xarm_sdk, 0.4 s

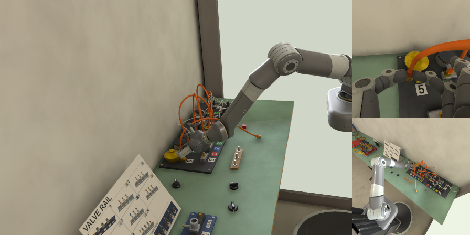R 813 204 97, 80 -19 -56, -22 -98 2, 9, tips 0 -20 159, 30 94 177, 0 12 161, -30 94 177. Base. Camera 277 1547 1019, 33 -83 -46, -94 -31 -12
arm.set_servo_cartesian([812.8, 203.6, 97.3, 177.7, -55.7, -10.6])
arm.set_gripper_position(51)
arm.move_thumb(0.0, -20.1, 158.8)
arm.move_index(30.3, 93.6, 176.5)
arm.move_middle(0.0, 12.3, 161.3)
arm.move_ring(-30.3, 94.0, 176.6)
base.move(0.0, 0.0, 0.0)

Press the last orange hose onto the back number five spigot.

arm.set_servo_cartesian([812.0, 192.4, 83.4, 177.8, -55.3, -10.3])
arm.set_gripper_position(0)
arm.move_thumb(0.0, 6.0, 139.1)
arm.move_index(30.3, 93.5, 177.0)
arm.move_middle(0.0, -26.8, 126.6)
arm.move_ring(-30.3, 93.9, 176.7)
base.move(0.2, 0.0, 0.0)
